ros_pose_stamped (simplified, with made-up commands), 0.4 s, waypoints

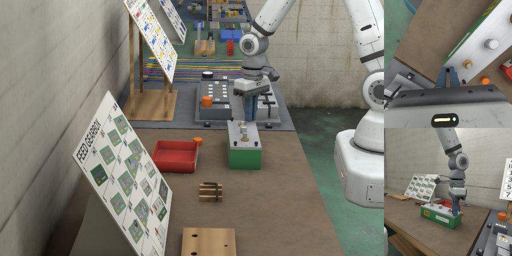R 413 -177 81, 0 -1 -100, 64 76 0, 9. Base. Camera 408 1660 672, 9 -94 -33, -99 -10 1
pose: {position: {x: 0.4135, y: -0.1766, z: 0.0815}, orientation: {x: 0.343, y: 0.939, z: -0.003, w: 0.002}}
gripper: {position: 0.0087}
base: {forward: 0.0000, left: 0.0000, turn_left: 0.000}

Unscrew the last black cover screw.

pose: {position: {x: 0.4141, y: -0.1755, z: 0.0808}, orientation: {x: 0.673, y: 0.740, z: -0.001, w: 0.000}}
gripper: {position: 0.0237}
base: {forward: 0.0002, left: 0.0000, turn_left: 0.000}
